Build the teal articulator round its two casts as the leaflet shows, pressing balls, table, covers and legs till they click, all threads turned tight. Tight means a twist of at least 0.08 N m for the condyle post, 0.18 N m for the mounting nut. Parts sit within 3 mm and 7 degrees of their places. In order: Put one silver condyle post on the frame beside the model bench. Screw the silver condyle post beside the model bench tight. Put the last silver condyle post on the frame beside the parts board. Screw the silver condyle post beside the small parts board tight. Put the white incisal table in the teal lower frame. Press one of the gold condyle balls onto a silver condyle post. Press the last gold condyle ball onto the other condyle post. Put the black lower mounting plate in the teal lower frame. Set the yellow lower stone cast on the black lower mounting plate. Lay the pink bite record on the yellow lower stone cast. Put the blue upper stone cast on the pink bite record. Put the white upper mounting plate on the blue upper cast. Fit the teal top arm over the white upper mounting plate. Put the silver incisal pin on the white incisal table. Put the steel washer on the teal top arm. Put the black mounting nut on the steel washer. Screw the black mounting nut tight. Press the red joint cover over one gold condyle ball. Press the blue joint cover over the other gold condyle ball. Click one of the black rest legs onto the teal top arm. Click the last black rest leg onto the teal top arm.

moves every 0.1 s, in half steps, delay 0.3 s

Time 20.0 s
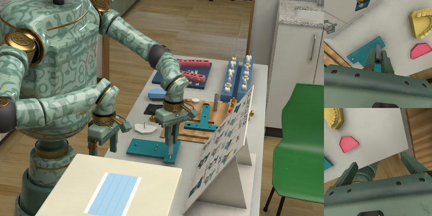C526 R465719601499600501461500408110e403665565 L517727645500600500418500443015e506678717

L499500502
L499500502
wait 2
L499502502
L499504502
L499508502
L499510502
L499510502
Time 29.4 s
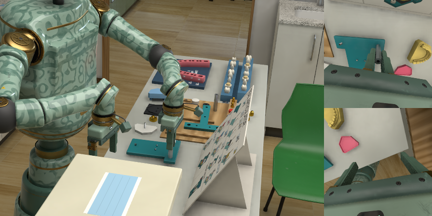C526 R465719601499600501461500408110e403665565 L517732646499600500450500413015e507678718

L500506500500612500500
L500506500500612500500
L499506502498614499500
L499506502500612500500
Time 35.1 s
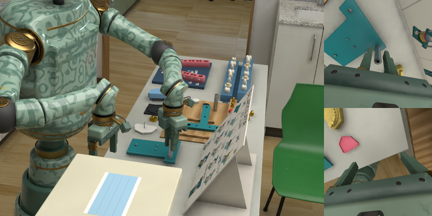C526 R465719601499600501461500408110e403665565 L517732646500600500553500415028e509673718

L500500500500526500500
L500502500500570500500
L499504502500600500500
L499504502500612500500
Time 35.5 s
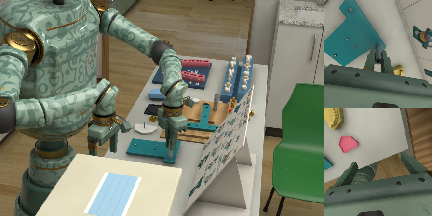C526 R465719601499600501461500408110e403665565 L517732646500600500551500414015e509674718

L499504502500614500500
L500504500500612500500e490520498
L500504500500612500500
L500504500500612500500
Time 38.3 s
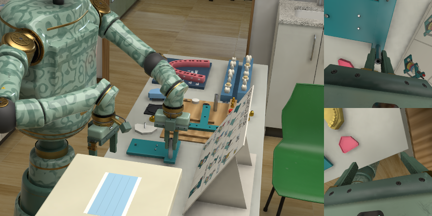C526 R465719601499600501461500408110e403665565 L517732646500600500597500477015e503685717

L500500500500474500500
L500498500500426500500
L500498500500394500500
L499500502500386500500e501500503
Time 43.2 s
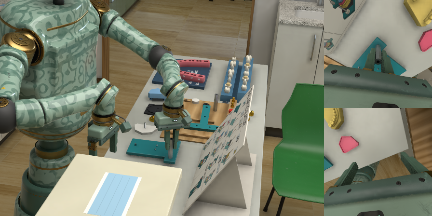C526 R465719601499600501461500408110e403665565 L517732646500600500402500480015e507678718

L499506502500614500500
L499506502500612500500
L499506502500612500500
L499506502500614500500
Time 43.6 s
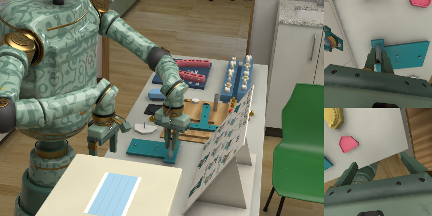C526 R465719601499600501461500408110e403665565 L517732646500600500420500560015e506680718

L499506502500612500500
L499506504500612500500
L499506504500612500500
L499506504500614500500
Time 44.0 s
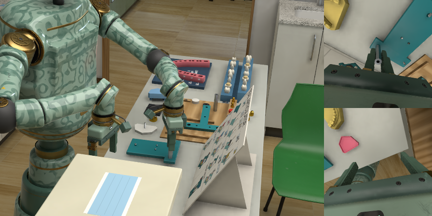C526 R465719601499600501461500408110e403665565 L517732646500600500503500600015e505682717

L499506504500612500500
L499506504500614500500
L499506504500614500500
L499506504500614500500
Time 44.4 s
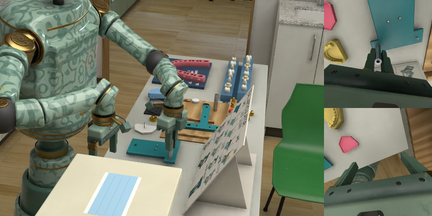C526 R465719601499600501461500408110e403665565 L517732646500600500569500572015e504683717

L499504504500586500500
L499502504500542500500
L499500504500512500513
hold
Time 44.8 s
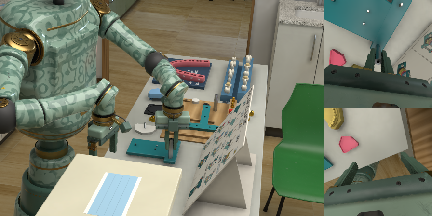C526 R465719601499600501461500408110e403665565 L517732646500600500600500495015e503684717

hold
hold
L500498500500472500500
L500498500500426500500e496500499
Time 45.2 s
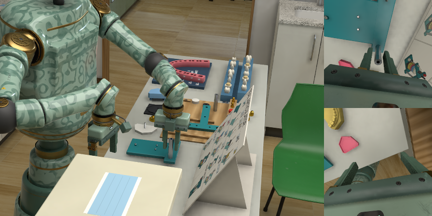C526 R465719601499600501461500408110e403665565 L517733646500600500597500477028e503685717

L499500502500396500500
L499500502500384500500
L500500500500382500500
L500498500500382500500
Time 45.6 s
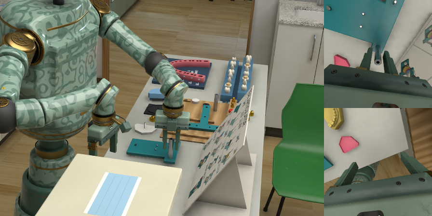C526 R465719601499600501461500408110e403665565 L517732646500600500600500502028e503685717

L500498500500382500500
L500498500500384500500
L498500499500382500500
L497500501500382500500
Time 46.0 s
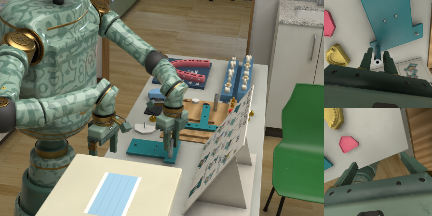C526 R465719601499600501461500408110e403665565 L517732646500600500553500585028e504683718

L499498502500382500500
L500498500500382500500
L500500500500382500500
L498500499500382500500
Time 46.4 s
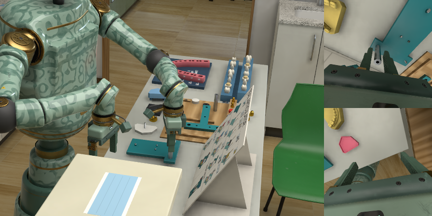C526 R465719601499600501461500408110e403665565 L517733646500600500478500598028e505682718

L498500499499382502500
L500498500497384501500
L499498502500382500500
L499498502500384500500
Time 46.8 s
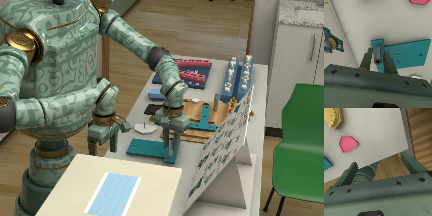C526 R465719601499600501461500408110e403665565 L517733646500600500406500534028e506679718

L500500500500382500500
L500498500500382500500
L500498500500382500500
L498498499499382502500
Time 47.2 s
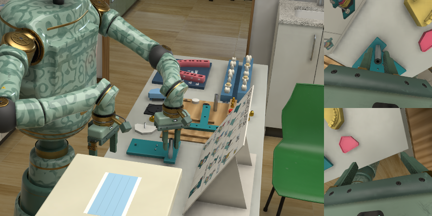C526 R465719601499600501461500408110e403665565 L517733646500600500409500459028e507678718

L497500501499384502500e504496501
L499500502500384500500
L499500502500398500500
L500498500500426500500
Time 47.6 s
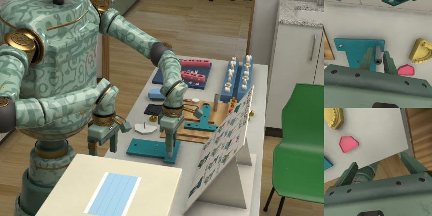C526 R465719601499600501461500408110e403665565 L517732646500600500475500403028e508675718

L498498499500458500500
L498498499500482500500
hold
hold
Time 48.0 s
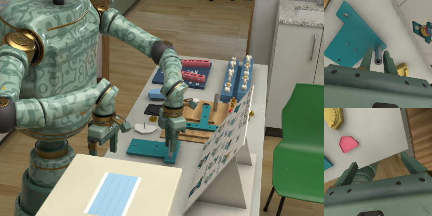C526 R465719601499600501461500408110e403665565 L517733646500600500546500411028e509673718

L499500502500500500472
hold
hold
hold
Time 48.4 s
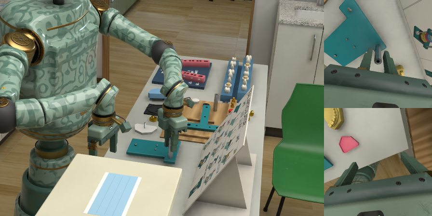C526 R465719601499600501461500408110e403665565 L517732646500600500553500415028e509673718

L500500500500508500500
L500502500500548500500
L499504502498590499500
L499506502498610499500
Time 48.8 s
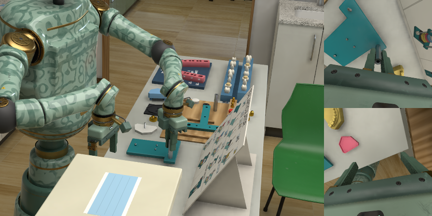C526 R465719601499600501461500408110e403665565 L517732646500600500553500415015e509673718

L499506502500614500500
L499506502500612500500
L500506500500614500500
L500506500500614500500
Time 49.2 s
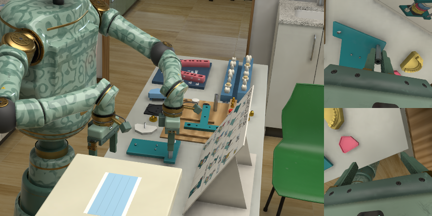C526 R465719601499600501461500408110e403665565 L517733646500600500489500401015e508675718

L499506502500614500500
L499506502500614500500
L499506502500614500500
L499506502500614500500
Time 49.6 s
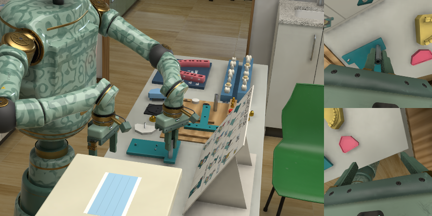C526 R465719601499600501461500408110e403665565 L517733646500600500418500443015e507677718

L499506502500614500500
L499506502500616500500
L499506502500614500500
L499506502500614500500
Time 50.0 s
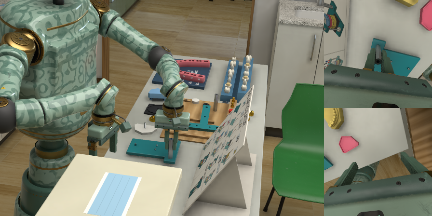C526 R465719601499600501461500408110e403665565 L517733646500600500406500535015e506679718

L499506502500614500500
L499506502500614500500
L499506502500612500500
L499506504500614500500
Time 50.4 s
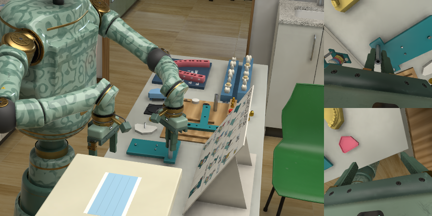C526 R465719601499600501461500408110e403665565 L517733646500600500465500594015e505681718

L499506504500606500500
L499506504500568500500
L499506504500524500500
hold
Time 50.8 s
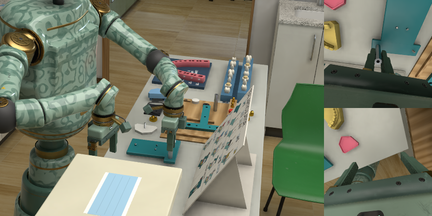C526 R465719601499600501461500408110e403665565 L517733646500600500537500593015e505682717

hold
L499506504500514500500
L499506504500528500500
L499506504500532500500
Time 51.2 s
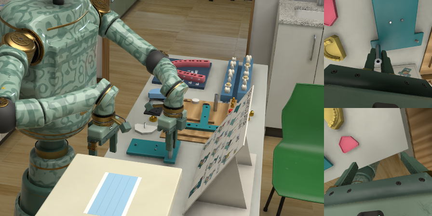C526 R465719601499600501461500408110e403665565 L517733646500600500554500584015e504683717

L499506504500532500500
L499506504500534500500
L499506504500534500500
L499506504500534500500
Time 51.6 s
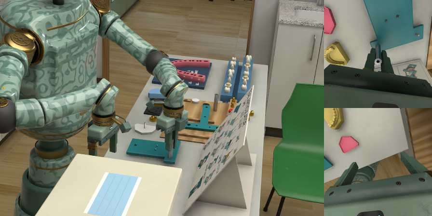C526 R465719601499600501461500408110e403665565 L517733646500600500571500570015e504683717

L499506504500532500500
L499506504500524500500
L499506504500516500500
L499506504500512500500
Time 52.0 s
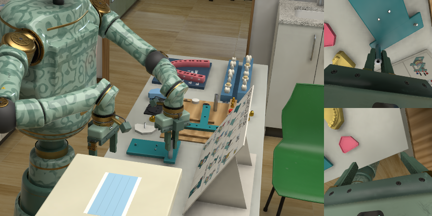C526 R465719601499600501461500408110e403665565 L517733646500600500585500553015e504683717

L499506502500512500500
L499506502502512501500
L499506502502512501500
L499506502500520500500
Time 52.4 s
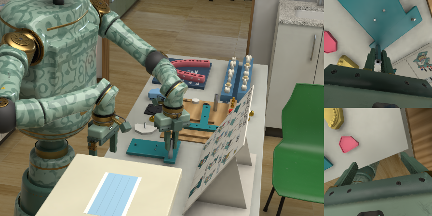C526 R465719601499600501461500408110e403665565 L517733646500600499590500543015e504684718

L499506502500528500500
L499506502500532500500
L499506502500532500500
L500500500500498500500
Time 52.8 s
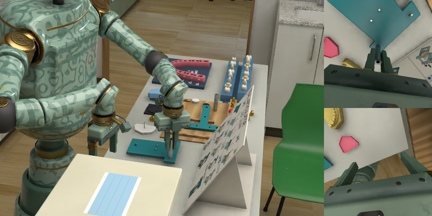C526 R465719601499600501461500408110e403665565 L517733646500600500596500528014e504684717

hold
L500500500500494500500
hold
hold
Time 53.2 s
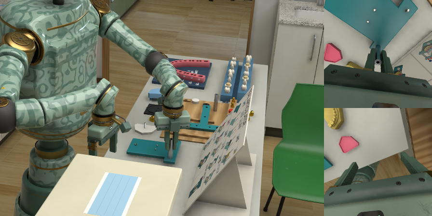C526 R465719601499600501461500408110e403665565 L517733646500600499597500523014e504684718

L500498500
L500498500502500501517
hold
L500498500
L500498500
hold
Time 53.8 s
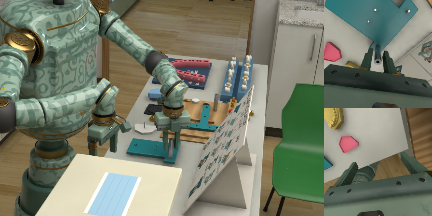C526 R465719601499600501461500408110e403665565 L517733646500600500597500523031e504684717

hold
L500458500
L502418505500496500500
L514400531500472500500
L526406561500448500500
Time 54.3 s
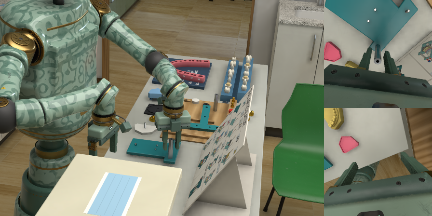C526 R465719601499600501461500408110e403665565 L517732646499600500597500523031e504684717

L542428593500438500500
L552456611499436502500
L555478621501436503500
L556488624501436503500
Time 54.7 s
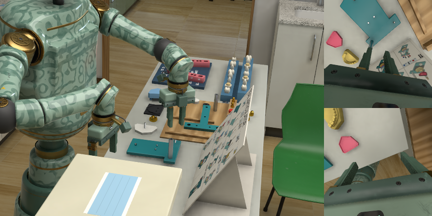C526 R465719601499600501461500408110e403665565 L523710658501600500585500553031e514670729

L556494624502436501500
L556498625502434501500
L556500624501436503500
L556500624502436501500
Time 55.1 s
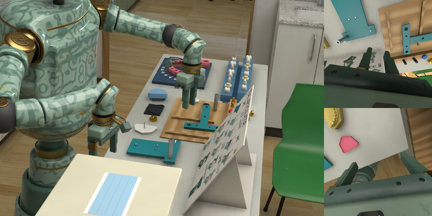C526 R465719601499600501461500408110e403665565 L534707680500600499556501583031e519666748

L556500624502436501500
L556502624500436500500
L556508624500436500500
L555516621502436501500
